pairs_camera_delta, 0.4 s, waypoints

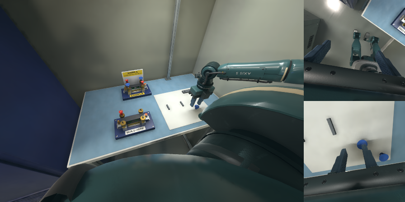R 252 15 584, 0 70 71, 96 -21 21, 37. L -332 86 116, 0 70 71, 82 -41 40, 110. Base. Head -34 46. Camera 479, 0 -70 -71

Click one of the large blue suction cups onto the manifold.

R: position x=+19 y=-1 z=+6 rotation rx=+0.1 ry=+0.1 rz=-0.1 | L: position x=+0 y=+0 z=+0 | head pan=+0.1 tilt=-0.1
